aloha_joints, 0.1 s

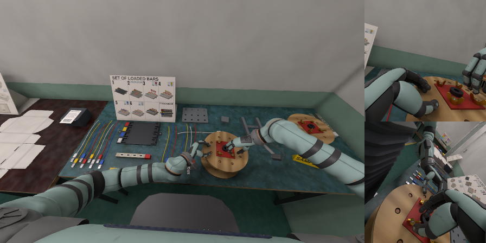R joints 20 65 -31 118 108 -73 -21, 343 -221 150, 1 -1 -100, 17 99 0, 22, tips 13 22 104, 20 57 105, 5 57 105. L joints 27 23 -71 103 -25 -40 147, 362 -108 117, 13 -89 -44, -98 -5 -18, 25, tips 17 -24 104, 20 -60 105, 8 -62 105. Torso joints 383. Base. Head 3 49. Camera 75 4 662, 65 3 -76, 5 -100 0
[0.474, 0.403, -1.233, 1.790, -0.441, -0.693, 2.570, 0.31, 0.017, -0.024, 0.104, 0.020, -0.060, 0.105, 0.008, -0.062, 0.105, 0.353, 1.127, -0.547, 2.063, 1.882, -1.279, -0.367, 0.27, 0.013, 0.022, 0.104, 0.020, 0.057, 0.105, 0.005, 0.057, 0.105, 0.383, 0.000, 0.000, 0.000, 0.052, 0.848]

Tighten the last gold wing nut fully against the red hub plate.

[0.477, 0.397, -1.238, 1.769, -0.430, -0.690, 2.570, 0.35, 0.013, -0.020, 0.105, 0.020, -0.060, 0.105, 0.006, -0.060, 0.105, 0.504, 1.052, -0.628, 1.921, 2.072, -1.457, -0.571, 0.23, 0.013, 0.025, 0.103, 0.020, 0.055, 0.104, 0.005, 0.056, 0.105, 0.383, 0.000, 0.000, 0.000, 0.051, 0.848]
